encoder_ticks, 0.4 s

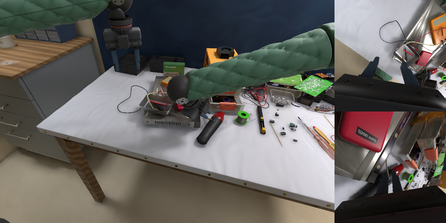R joints 109 15 -114 118 71 -96 39, 672 26 803, 50 -41 -76, 71 -32 63, 11. L joints 113 63 -96 119 106 -97 -96, 642 323 976, 0 0 -100, 47 -88 0, 60. Torso joints 464. Camera 143 29 1233, 74 22 -64, 28 -96 0
3283,2220,755,3385,2859,952,2493,11,3333,2767,951,3400,3249,941,959,60,464

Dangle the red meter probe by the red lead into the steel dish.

3275,2237,733,3420,2763,998,2480,11,3332,2767,951,3399,3249,941,958,60,464
